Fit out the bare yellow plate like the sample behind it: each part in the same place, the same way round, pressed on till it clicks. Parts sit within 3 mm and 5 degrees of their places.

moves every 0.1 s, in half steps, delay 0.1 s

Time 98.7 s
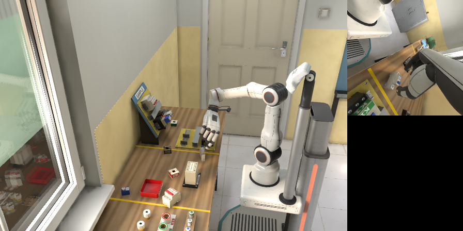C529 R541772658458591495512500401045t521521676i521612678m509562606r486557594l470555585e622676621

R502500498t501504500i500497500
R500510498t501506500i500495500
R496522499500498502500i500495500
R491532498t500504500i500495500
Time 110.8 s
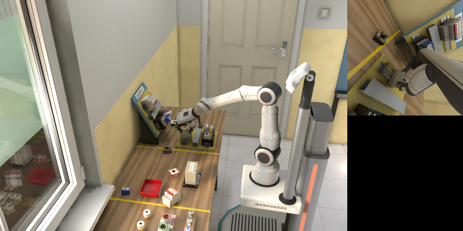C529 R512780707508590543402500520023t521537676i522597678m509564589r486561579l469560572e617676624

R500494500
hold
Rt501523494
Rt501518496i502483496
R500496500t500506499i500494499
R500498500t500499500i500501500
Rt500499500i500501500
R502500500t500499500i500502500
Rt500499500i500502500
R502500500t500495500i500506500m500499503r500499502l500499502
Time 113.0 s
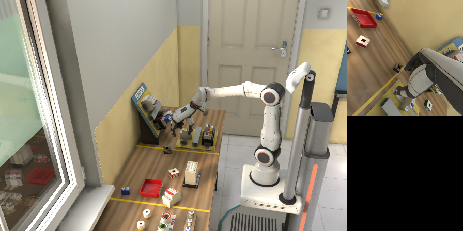C529 R505766673499599510402501482045t522521677i522612678m509562605r486557593l470555585e620676622

R477500380472476496500
R475500381474478495500
R475502379474478494500
R474502377476478493500
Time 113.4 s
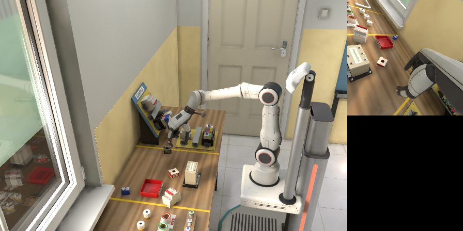C529 R499766646502600492407499464045t522521677i522612678m509562605r486557594l470555585e618676623

R473502379478478493500
R473502379477480491500
R474504377479480488500
R475504379481480490500
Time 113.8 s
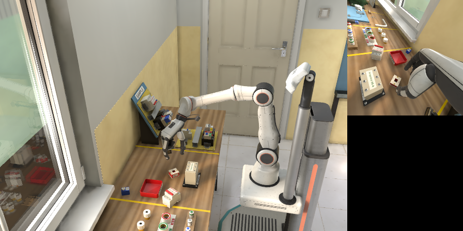C529 R494766619511597479414499450045t522521677i522612678m509562605r486557594l470555585e609677625

R473506379481482490500
R472506377483482487500
R472508377483482487500
R474510377483482487500
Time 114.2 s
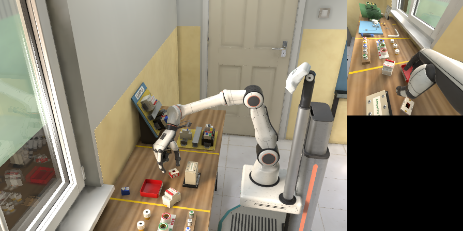C529 R488767592524593471422500437045t522521677i522612678m509562605r486557594l470555585e596680624

R478514392485484487500
R482518410487486489500
R489520443490492494500
R497520476
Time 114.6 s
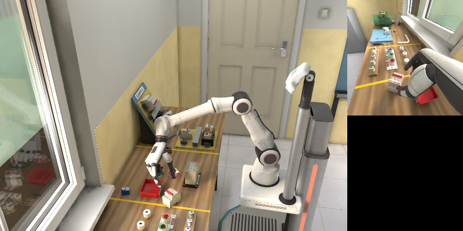C529 R483770570536587467431501428045t522521677i522612678m509562605r486557594l470555585e581686620

R501512496
R502506502
R502502502500500500500
R502500502
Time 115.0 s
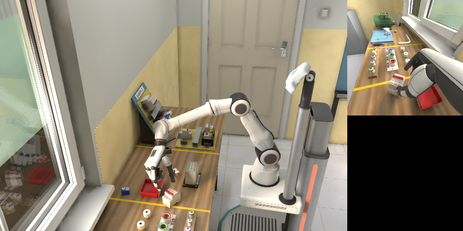C529 R483772568536587465431500428045t522521677i522612678m509562605r486557594l470555585e578688619

hold
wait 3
R503498503
hold
hold
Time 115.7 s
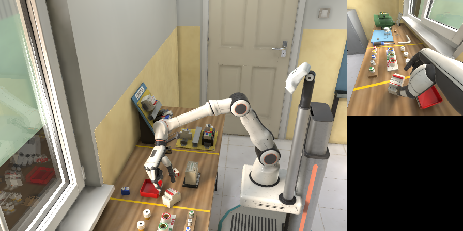C529 R483772568536587466431500428045t522521677i522612678m509562605r486557594l470555585e578688619

hold
R512506497t500505500i500496500
R518516496t500506500i500495500
R521526491i500495500
R520532487500502500500t500505500i500495500
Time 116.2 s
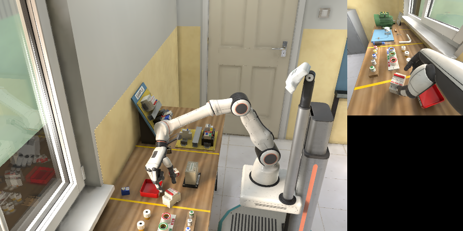C529 R485774568536587466431500428040t522524677i522609678m509562605r486557594l470555585e579687619

R516530488t499504500i499495500
R511520493t499504500i499495500
R507510496t500505500i500495500
R506502499t500505500i500494500
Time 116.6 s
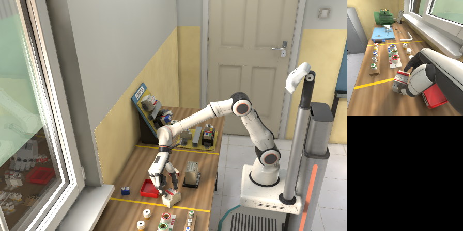C529 R488781565536587465430500428032t521529677i521603678m509562605r486557594l470555585e580687618

Rt500505500i500494500
R502498502t500505500i500494500
Rt500500499i500494500
Rt500505499i500494499
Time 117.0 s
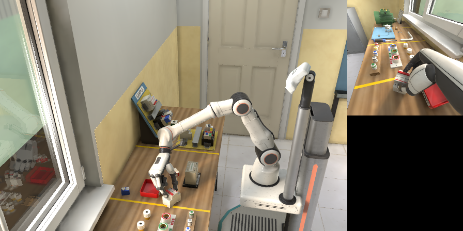C529 R488781565536587465430500428024t521534677i522598679m509562605r486557594l470555585e580687618

Rt501514497i501486496m500500496r500501496l500501497
Rt502524494i503479493r500500496l501501496
R502496502t502525494i503478493m500500495r500500496
R502488502t502525494i503477494m500500495r500500496l501501496
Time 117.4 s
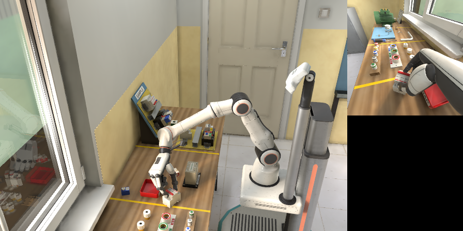C529 R488782565536587466430500428022t521535676i522596678m509562602r486557590l470556581e580687618

R502474502498502500500r500500496
R504446507500520500500m500500496r500501496l501501497
R508422517502540498500m500500496r500501496l500501497
R510416528503556497500
